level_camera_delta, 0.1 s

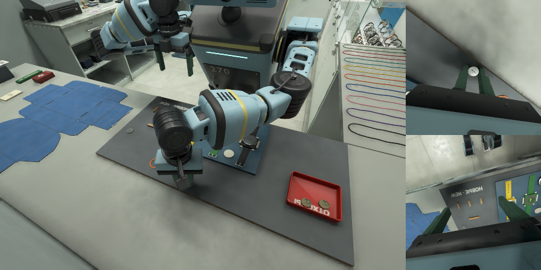R -115 313 647, 0 100 0, 89 0 -45, 110. L -76 468 275, 0 100 0, -100 0 1, 23. Base. Camera 493, -4 71 70, 100 5 0

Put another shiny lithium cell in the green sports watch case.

R500500500 L503481503500508500497 B500500500
